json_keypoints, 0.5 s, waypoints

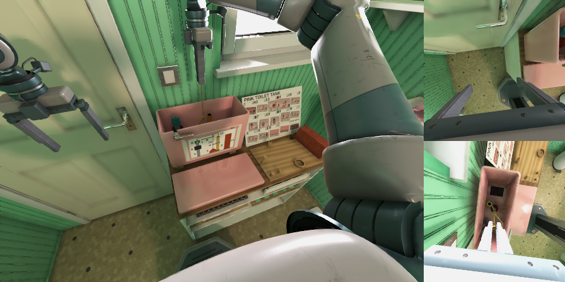R 660 -172 1219, 0 0 -100, -100 0 0, 12. L 554 263 1135, 0 0 -100, 0 -100 0, 128. Base. Head -20 48. Camera 131 -26 1471, 63 -23 -75, -34 -94 0
{"right": {"points": [659.9, -172.3, 1339.3, 675.7, -172.4, 1219.3, 644.1, -172.4, 1219.3]}, "left": {"points": [553.9, 263.4, 1254.5, 553.7, 189.3, 1134.6, 553.5, 337.3, 1134.5]}, "base": [0.0, 0.0, 0.000], "head": [-0.348, 0.838]}

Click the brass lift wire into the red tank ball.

{"right": {"points": [659.2, -171.1, 1327.1, 670.1, -171.8, 1207.1, 650.0, -171.6, 1207.0]}, "left": {"points": [553.8, 263.2, 1254.6, 553.6, 189.3, 1134.5, 553.4, 337.3, 1134.6]}, "base": [0.0, -0.1, 0.000]}
